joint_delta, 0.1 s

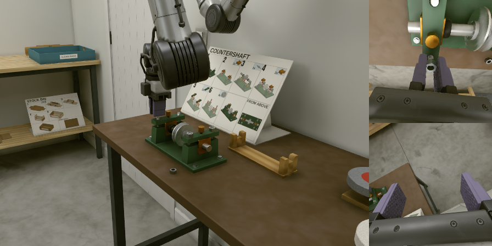R joints 35 1 8 94 48 -108 127, 593 -162 454, 25 72 -64, 94 -34 -1, 94. L joints -27 -2 -24 113 -12 -89 104, 195 87 116, 0 0 -100, -99 13 0, 16. Torso joints 754. Base. Camera -651 594 437, 76 -55 -34, -58 -81 2

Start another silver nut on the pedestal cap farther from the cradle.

L501500499497499500499484
